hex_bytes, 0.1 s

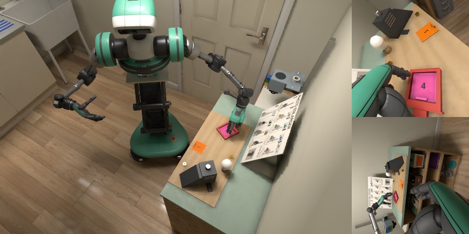R -468 961 780, 95 -16 27, 31 65 -69, 96, tips 15 -12 123, 21 106 124, 4 106 125, -13 107 122, -28 104 102. L 292 1149 774, 4 100 8, 45 -9 89, 96, tips 15 12 123, 23 -104 125, 7 -106 126, -10 -40 66, -22 -39 60. Base. Camera 2064, -3 81 59, 100 4 0

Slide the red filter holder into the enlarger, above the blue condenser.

8008008008008008000008008008008008008008008008008008008008008008008087FC7FE817811730000800800800800800800800800800800800800800800800800800800
